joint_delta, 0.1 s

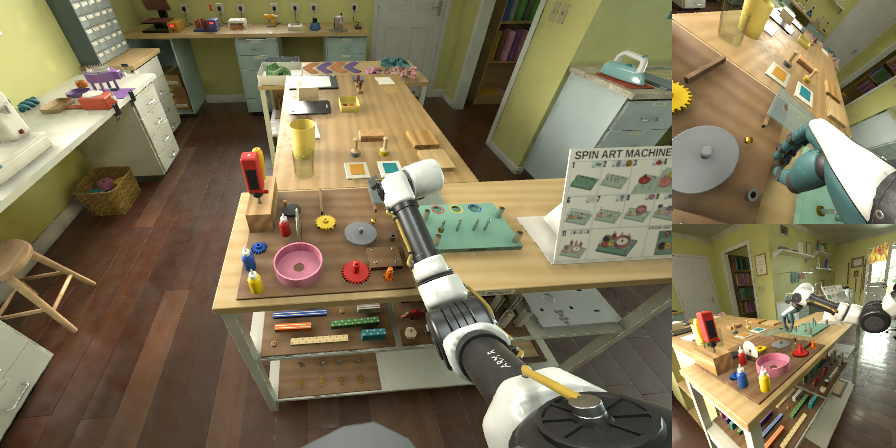R joints 33 24 80 10 -77 18, 584 -439 67, 0 0 -100, 91 -40 0, 7, tips 14 34 125, 24 56 126, 7 57 125, -9 40 59, -21 40 53. Torso joints 391. Base. Head -23 42. Camera 77 -36 617, 67 -29 -69, -39 -92 0

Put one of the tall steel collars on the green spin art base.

R473601519635511445493t503510497i499492497m499497498r500501499l500501498 B500500500
